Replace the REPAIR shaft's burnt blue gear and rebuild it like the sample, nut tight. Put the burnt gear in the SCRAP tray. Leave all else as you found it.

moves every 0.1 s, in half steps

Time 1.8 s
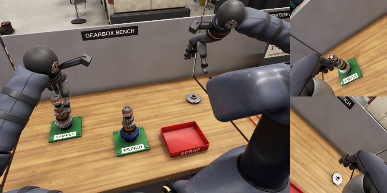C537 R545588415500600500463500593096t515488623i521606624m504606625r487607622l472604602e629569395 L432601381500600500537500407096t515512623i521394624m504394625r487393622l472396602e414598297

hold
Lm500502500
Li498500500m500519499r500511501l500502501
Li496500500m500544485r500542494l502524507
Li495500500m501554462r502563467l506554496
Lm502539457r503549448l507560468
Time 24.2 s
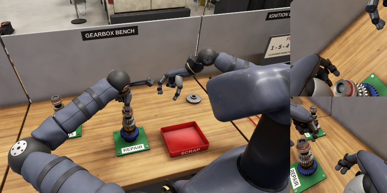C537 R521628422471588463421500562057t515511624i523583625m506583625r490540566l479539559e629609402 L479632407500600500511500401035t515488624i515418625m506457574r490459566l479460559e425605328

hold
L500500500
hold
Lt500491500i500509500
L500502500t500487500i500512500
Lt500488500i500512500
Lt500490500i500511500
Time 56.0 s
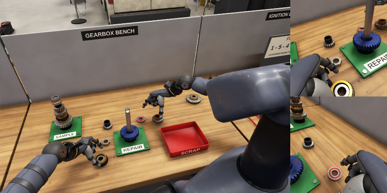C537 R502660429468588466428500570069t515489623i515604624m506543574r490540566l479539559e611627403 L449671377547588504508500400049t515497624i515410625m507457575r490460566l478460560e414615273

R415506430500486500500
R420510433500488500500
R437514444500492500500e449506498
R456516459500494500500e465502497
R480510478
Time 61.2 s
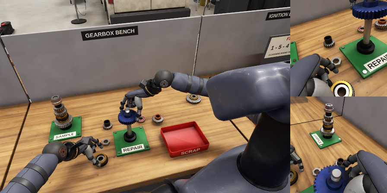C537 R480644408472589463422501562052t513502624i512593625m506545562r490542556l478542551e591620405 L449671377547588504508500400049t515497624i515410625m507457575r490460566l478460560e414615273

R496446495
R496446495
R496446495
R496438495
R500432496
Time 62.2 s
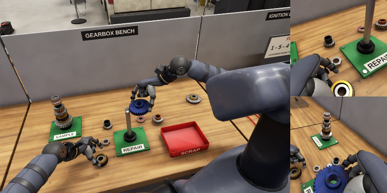C537 R496630406471588463422500562052t515502624i513593625m506545562r490543556l478542551e602614407 L449671377547588504508500400049t515497624i515410625m507457575r490460566l478460560e414615273

R596534490e601526486
R594538489e600526479
R592542490e599526471
R591548492e596520465
R588550493e594514460
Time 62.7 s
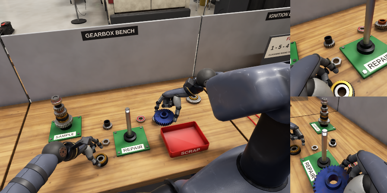C537 R518641404471588463422500562052t513502624i514593625m506545562r490543556l478542551e629621400 L449671377547588504508500400049t515497624i515410625m507457575r490460566l478460560e414615273

R585556493e590512455
R579560492e585506452
R572566493
R562570495
R543564496
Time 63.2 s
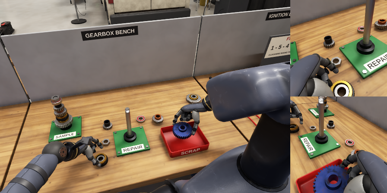C537 R540661402471588463422500562052t513502624i514593625m506545562r490543556l478542551e650623387 L449671377547588504508500400049t515497624i515410625m507457575r490460566l478460560e414615273

R522550496
R507524499
R502504501
hold
hold
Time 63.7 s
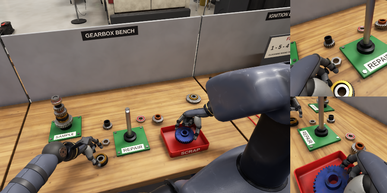C537 R541667402471588463421501562052t513502624i514593625m506545562r490543556l478542551e653625385 L449671377547588504508500400049t515497624i515410625m507457575r490460566l478460560e414615273

hold
hold
R498494499
hold
R499494497
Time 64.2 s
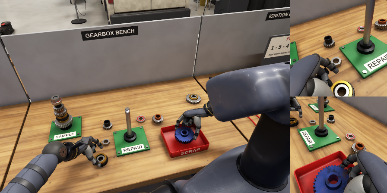C537 R541666402472588463422501562052t513502624i514593625m506545562r490543556l478542551e652625385 L449671377547588504508500400049t515497624i515410625m507457575r490460566l478460560e414615273

hold
Rt506541494
R500498500
R500516500
R500534500
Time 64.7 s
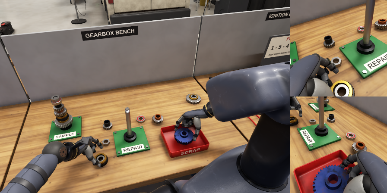C537 R541669401472588463422501562052t514502624i514593625m506545562r490543556l478542551e652625385 L449671377547588504508500400049t515497624i515410625m507457575r490460566l478460560e414615273

R503544499
R501540498
R501530498
R500516500
R500506500
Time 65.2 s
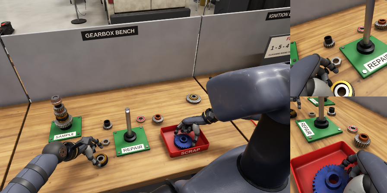C537 R541678402471588463422500562052t515502624i514593625m506545562r490543556l478542551e652629383 L449671377547588504508500400049t515497624i515410625m507457575r490460566l478460560e414615273

R501502498500500500500
hold
hold
R500506500t501532497i502469498
R500508500t500511500i500489501
Rt500499500i500501500
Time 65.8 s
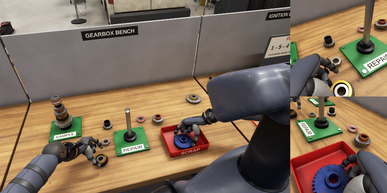C537 R541678401471588463421500562053t516501624i514594625m506545562r490543556l478542551e652629383 L449671377547588504508500400049t515497624i515410625m507457575r490460566l478460560e414615273

Rt499498500i500502500
Rt499498500i500503500
Rt500497500i500504500
Rt500488498i501509498m500499505r500500503l500498504
R500496500t500487498i501506499m500498507r500499504l500499503
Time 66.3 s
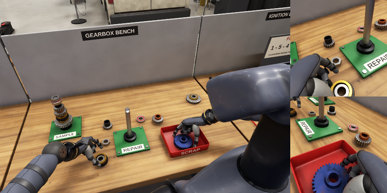C537 R541679401471588463422500562067t516491623i515603624m506544565r490542558l478540553e652630383 L449671377547588504508500400049t515497624i515410625m507457575r490460566l478460560e414615273

R500474500t499494499m500499508r500498507l501498506
R503452504m500500506l501499504
R509444525500504500500t500503501m500500504r500501503l501499504
R517448552500508500500m500500503r500500502
R526460579500514500500r500500502l500500502
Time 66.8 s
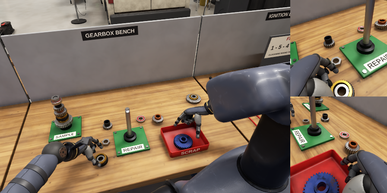C537 R544667409470588465424500565069t515489623i515604624m506543574r490541565l479539559e653625384 L449671377547588504508500400049t515497624i515410625m507457575r490460566l478460560e414615273

R532470597500516500500
R533480604500518500500r500499501
R533486604500522500500e495488509
R533492604500524500500e492488511
R535494605502524501500
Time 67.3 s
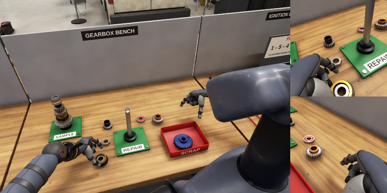C537 R552663435464588470437500577069t515490624i515604624m506543574r490540566l478539560e652622386 L449671377547588504508500400049t515497624i515410625m507457575r490460566l478460560e414615273

R536498603500522500500
R536502603501522498500
R533506604503522499500
R533510604502522501500
R534516602500520500500
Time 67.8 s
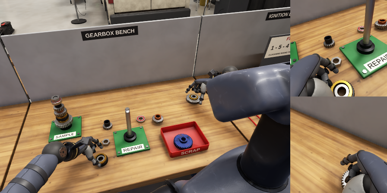C537 R562664466458588478455500589069t515490624i515604624m506543574r490540566l478539560e645623391 L449671377547588504508500400049t515497624i515410625m507457575r490460566l478460560e414615273

R532524597501518498500
R524532574503514499500
R515536549503508499500
R507524522
R502508505500502500500
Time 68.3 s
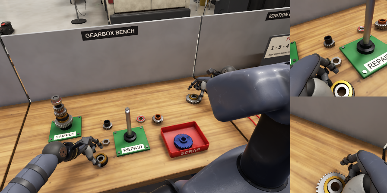C537 R567671480457588482463500593069t515490624i515604624m506543574r490540566l478539560e635626396 L449671377547588504508500400049t515497624i515410625m507457575r490460566l478460560e414615273

hold
hold
hold
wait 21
R502514501
R502530501
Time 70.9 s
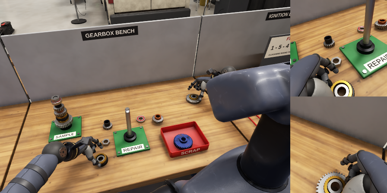C537 R567672480456588482463500593069t515490624i515604624m506543574r490540566l478539560e635627396 L449671377547588504508500400049t515497624i515410625m507457575r490460566l478460560e414615273

R500538500
R500532500
R500518500
hold
hold
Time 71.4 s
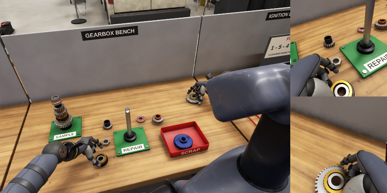C537 R567679480456588482463500593069t515490624i515604624m506543574r490540566l478539560e633630395 L449671377547588504508500400049t515497624i515410625m507457575r490460566l478460560e414615273

hold
hold
R501502498t500507501i500491502
Rt500515501i500483502
Ri500485501
R500500500t500511500i499500500
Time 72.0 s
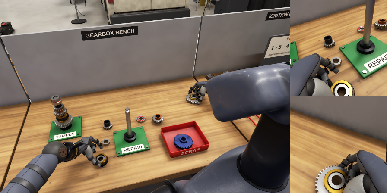C537 R567679480456588482463500593055t515499624i515594625m506543574r490540566l478539560e633630395 L449671377547588504508500400049t515497624i515410625m507457575r490460566l478460560e414615273

Rt500511501i500488501m500500499r500500499l501500499
Rt501526500i502472500m500500497r500500497l501500497
Rt502537498i503458497
Rm500500497r500500497l501500497
Rt502539496i503459495m500500497r500500497l501500497
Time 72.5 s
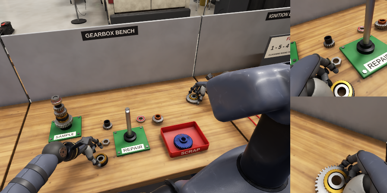C537 R567679480456588482463500593052t515501625i515593626m506543571r490540563l479539557e633630395 L449671377547588504508500400049t515497624i515410625m507457575r490460566l478460560e414615273

Rt502540495m500500497r500500497
R499496497m500500497r500500497l500500498
R497490496
R494476494m500500497r500501497l500501498e508484502
R485456490502498501500
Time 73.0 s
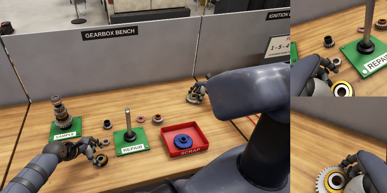C537 R567678479457588482463501593052t513501625i515593626m506544567r490540559l479539553e634629395 L449671377547588504508500400049t515497624i515410625m507457575r490460566l478460560e414615273

R465434472502494501500t505540496m500500497l500501498
R446428453500492500500
R433426444500490500500m500501498r499501499l500501499
R432432441500488500500
R430438440500486500500
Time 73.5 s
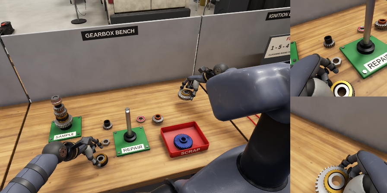C537 R550660466459589479455501589053t514501625i515593626m506544563r490541556l478541551e636623396 L449671377547588504508500400049t515497624i515410625m507457575r490460566l478460560e414615273

R428444439500486500500r500502499l500501500e487482511
R427446438500486500500e481482515
R425446437501486503500e475484516
R423448436499484502500e468486517
R425450437500484500500t506540496e464488517
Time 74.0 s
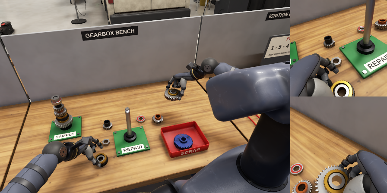C537 R532648451461588474444500583053t514501625i515593626m506545563r490543556l478542551e631619400 L449671377547588504508500400049t515497624i515410625m507457575r490460566l478460560e414615273

R425452437500484500500e458486519
R423454436500484500500e454484518
R424454434499484502500e449482518
R424456434499484502500
R424456434500484500500
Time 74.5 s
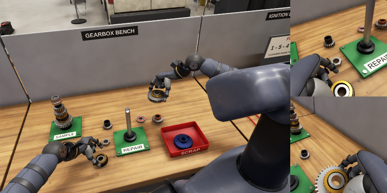C537 R511637434465588468433500574053t516501625i515593626m506545563r490543556l478542551e618616405 L449671377547588504508500400049t515497624i515410625m507457575r490460566l478460560e414615273

R422458433500486500500
R421462435502486501500
R422466433500488500500
R422468433499490502500
R424474434499490502500e429480501
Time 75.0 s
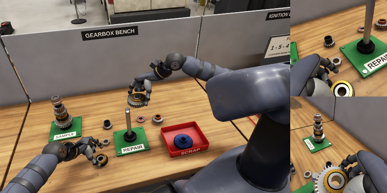C537 R487628415470588464423500564053t516501625i515593626m506545563r490543556l478542551e599612407 L449671377547588504508500400049t515497624i515410625m507457575r490460566l478460560e414615273

R436486445500492500500e440486497
R455498460e459496496
R479500480e479498498
Re496496500
hold
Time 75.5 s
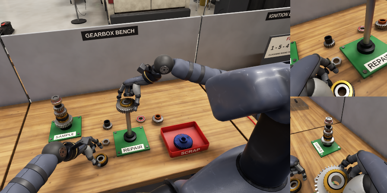C537 R479628408471588463422501562053t516501625i515593626m506545563r490543556l478542551e589610407 L449671377547588504508500400049t515497624i515410625m507457575r490460566l478460560e414615273

hold
R501494498
hold
R500498500 L501506498t500496500i500504500
R500502500t503540495 L499518497t501484500i501516500m500500498r500500498l501500498
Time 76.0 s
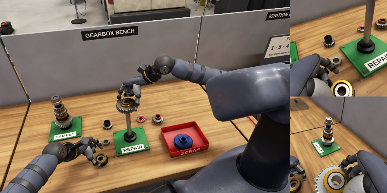C537 R479629408471588463422501562053t516501625i515593626m506545563r490543556l478542551e589610407 L449673377547588504508500400045t515494624i515412626m507457574r490460566l478460560e414615273

R500508500 L497530496t501493500i501506500m500500499r500500499l501500500
R501514498 L499534497t500504500i500496500m499500500r500500501
R503522499 L501526498r500500501
R503530499 L503512499
R500550500
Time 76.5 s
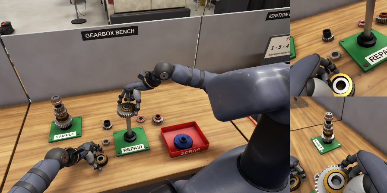C537 R479636408471588463422501562053t515500625i515592626m506545563r490543556l478542551e590614406 L449679377547588504508500400045t515494625i515412626m506457574r490460566l479460560e414617274

R500570500
R500590500
R500596500e510548490
R500590500e508542489
R500584500e507540488
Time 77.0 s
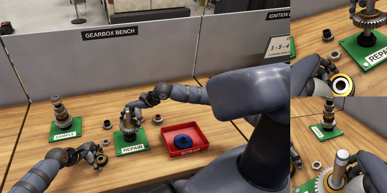C537 R479660408471588463422501562053t515500624i515592626m506545563r490543556l478542551e592626404 L449679377547588504508500400046t515495625i515412626m506457574r490460566l479460560e414617274

R501562498e503530490
R500538500e501518494
R500514500e499508497
Re500502500
hold
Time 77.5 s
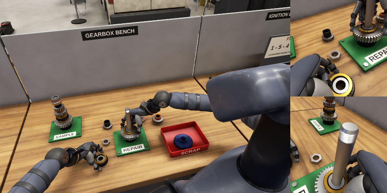C537 R479669408471588463422500562053t515500624i515592626m506545563r490543556l478542551e592631402 L449679377547588504508500400046t515495625i515412626m506457574r490460566l479460560e414617274

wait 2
R501500498t502521500i501480500 L500500500t500492500i500507500
R501502498t499500500i500499500 L500502500t500489500i500511500
Rt500499500i500501500 L500502500t500490500i500511500
Rt500497500i500502500 Lt500501500i500500499
Rt500497500i500503500 Lt501492499i501508499m501500499r500500499l500500499
